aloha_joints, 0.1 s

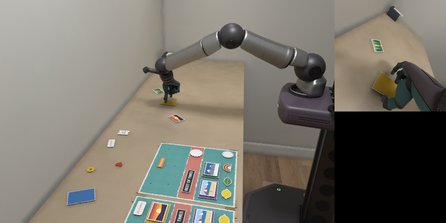R joints -20 68 -30 56 -8 62 100, 693 -33 807, 0 4 -100, 2 -100 -4, 43, tips 15 7 119, 15 87 120, 6 44 74, -10 40 66, -21 40 59. Torso joints 636. Base. Camera 169 1287 1439, 33 -83 -45, -93 -37 -2
[-0.351, 1.188, -0.521, 0.981, -0.132, 1.090, 1.739, 0.45, 0.015, 0.007, 0.119, 0.015, 0.087, 0.120, 0.006, 0.044, 0.074, -0.010, 0.040, 0.066, -0.021, 0.040, 0.059, 0.636, 0.000, 0.000, 0.000]

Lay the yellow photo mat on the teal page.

[-0.351, 1.204, -0.520, 0.982, -0.131, 1.075, 1.747, 0.45, 0.015, 0.008, 0.119, 0.015, 0.087, 0.120, 0.006, 0.044, 0.074, -0.010, 0.040, 0.066, -0.021, 0.040, 0.059, 0.636, 0.000, 0.000, 0.000]
